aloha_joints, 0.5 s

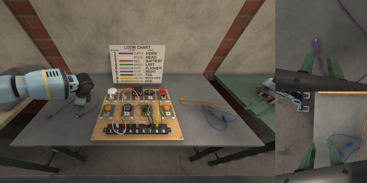R joints 130 86 -96 103 111 -99 95, 387 -463 232, -8 28 -96, 96 27 -1, 28. L joints 119 41 -117 91 80 -92 -28, 519 358 75, -9 47 -88, 98 19 0, 28. Torso joints 431. Base. Head 0 45. Camera 182 0 544, 71 0 -70, 0 -100 0
[2.083, 0.718, -2.036, 1.584, 1.391, -1.598, -0.497, 0.25, 2.273, 1.505, -1.674, 1.800, 1.932, -1.731, 1.653, 0.25, 0.431, 0.000, 0.000, 0.000, 0.000, 0.778]

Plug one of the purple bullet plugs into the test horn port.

[1.945, 0.368, -2.086, 1.136, 1.473, -1.882, -0.347, 0.25, 2.274, 1.506, -1.673, 1.803, 1.933, -1.732, 1.655, 0.25, 0.431, 0.000, 0.000, 0.000, 0.000, 0.778]
